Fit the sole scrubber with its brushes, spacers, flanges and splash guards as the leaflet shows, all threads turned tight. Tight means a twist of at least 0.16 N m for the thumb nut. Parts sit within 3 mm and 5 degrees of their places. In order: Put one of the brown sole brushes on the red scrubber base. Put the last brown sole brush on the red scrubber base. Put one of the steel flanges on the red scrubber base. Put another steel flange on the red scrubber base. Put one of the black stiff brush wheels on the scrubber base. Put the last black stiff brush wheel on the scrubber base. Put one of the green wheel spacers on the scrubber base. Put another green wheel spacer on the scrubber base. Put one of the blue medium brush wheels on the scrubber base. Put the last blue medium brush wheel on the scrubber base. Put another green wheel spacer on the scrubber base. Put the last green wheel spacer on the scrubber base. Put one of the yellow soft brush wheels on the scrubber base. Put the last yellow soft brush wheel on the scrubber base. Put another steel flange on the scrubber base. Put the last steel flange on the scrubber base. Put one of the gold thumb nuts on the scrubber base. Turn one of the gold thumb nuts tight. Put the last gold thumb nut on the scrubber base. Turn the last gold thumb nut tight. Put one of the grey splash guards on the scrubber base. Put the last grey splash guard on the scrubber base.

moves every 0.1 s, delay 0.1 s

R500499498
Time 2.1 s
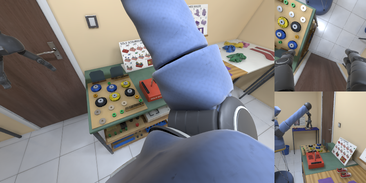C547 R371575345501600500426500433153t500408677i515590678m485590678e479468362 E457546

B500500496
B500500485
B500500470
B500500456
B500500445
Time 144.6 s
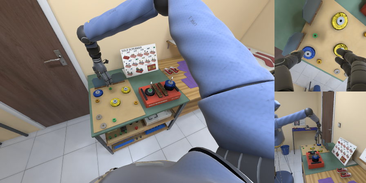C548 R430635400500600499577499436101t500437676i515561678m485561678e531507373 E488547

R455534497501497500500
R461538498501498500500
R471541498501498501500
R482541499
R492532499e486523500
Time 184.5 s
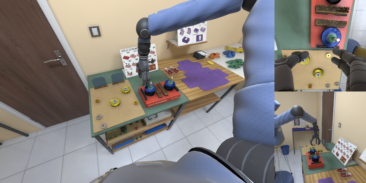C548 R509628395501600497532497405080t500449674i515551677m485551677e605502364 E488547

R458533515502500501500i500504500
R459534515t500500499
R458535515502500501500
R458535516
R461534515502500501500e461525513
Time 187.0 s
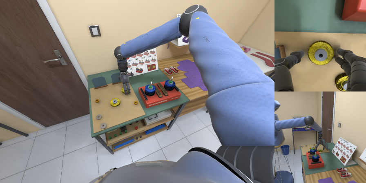C548 R473668410500600499532500405102t500437676i515561678m485561678e565529381 E488547

hold
hold
hold
Rt500506500i500495500m500496500
hold
Rt500505500i500495500m500496500
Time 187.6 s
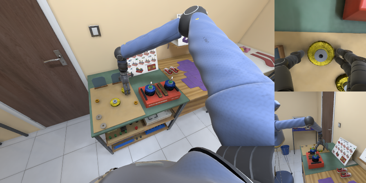C548 R473668410500600500532500405098t500440676i515559678m485560678e565529381 E488547

Ri500495500m500495500
Ri500495500
Rt500501500i500495500m500495500
Rt500503500i500495500m500495500
Ri500495500m500495500
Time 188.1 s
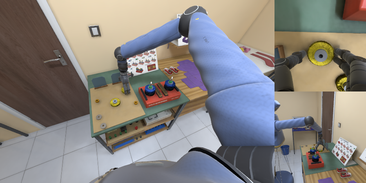C548 R473668410500600500532500405087t500444676i515552678m485553678e565529381 E488547

Rt500505500i500495500m500495500
Rt500500501i500501500m500495500
Rt500503500i500498500m500498500
Rt500510499i500493499m500494499
Rt500516498i500489499m500490499
Rt500516499i500488499m500489499
R499497499t500517499i500487499m500487499
R499493499
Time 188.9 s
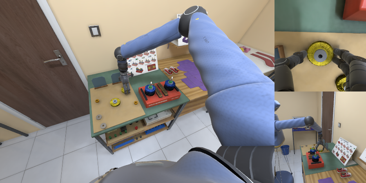C548 R473668410500600500532500405081t500447676i515550678m485550678e565529381 E488547

R500484499i500486499
R502473498e505483496
R506461498
R513452498
R522449498
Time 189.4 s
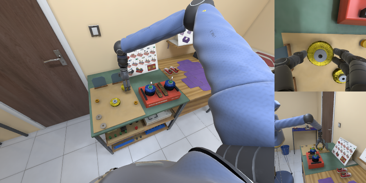C548 R475656410500600500532500405081t500447677i515549678m485550678e568522379 E488547

R530451497
R537456496e536474486
R542461496e539475484
R546466496e542480483
R548469495e545484481
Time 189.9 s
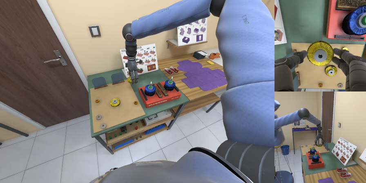C548 R493633409499600500532500405081t500447677i515549678m485550678e586507371 E488547

R550473496
R552476496
R553479495
R553480495e545494476
R553481495e544494474
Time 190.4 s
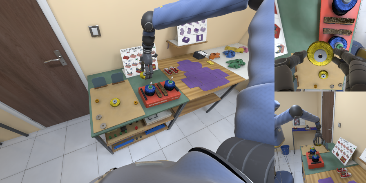C548 R521620406499600500532500405081t500447677i515549678m485550678e611501360 E488547

R554481495e542498474
R554483495e542501473
R555484495e541502472
R555487495e540505472
R555490495e538508472
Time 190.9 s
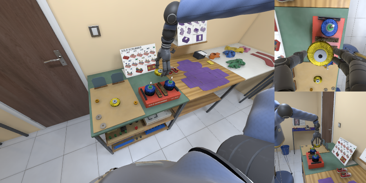C548 R550612404499600500532500405081t500447677i515549678m485550678e634499344 E488547

R552499495e534513476
R544508496e529516481
R531515497e519515489
R515517499
R503512499
